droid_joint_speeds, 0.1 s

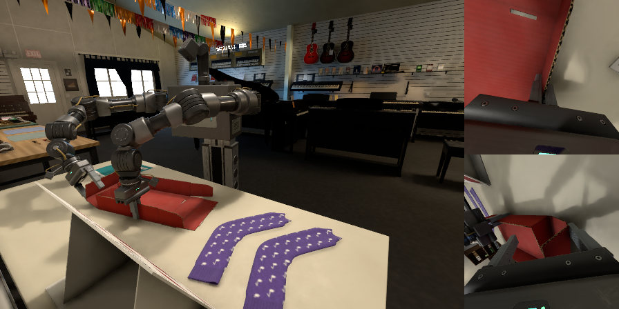R joints 90 40 -108 79 -44 33 -43, 597 -210 865, -2 64 -77, 3 -77 -64, 101. L joints 95 -11 -126 54 -62 24 72, 605 9 817, 0 1 -100, 100 4 0, 3. Torso joints 688. Base. Camera 1098 591 1254, -88 -37 -30, -38 92 -2

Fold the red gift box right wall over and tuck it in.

[0.06, -0.04, 0.06, 0.08, -0.06, -0.06, 0.12, 0.06, 0.00, -0.01, -0.01, -0.02, 0.00, 0.01, -0.01, 0.96, 0.000, 0.000, 0.000, 0.00]
